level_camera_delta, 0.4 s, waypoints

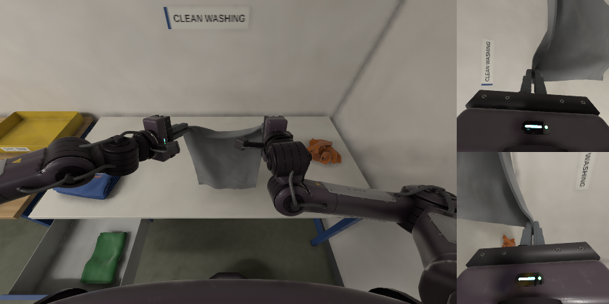R 113 361 396, -1 42 91, 0 -91 42, 3. L -137 361 395, 42 38 83, 0 91 -42, 5. Base. Head 0 50. Camera 1645, 0 77 64, 100 0 0

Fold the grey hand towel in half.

R498498496501500500502 L498498498501500500502 B500500500 E498500
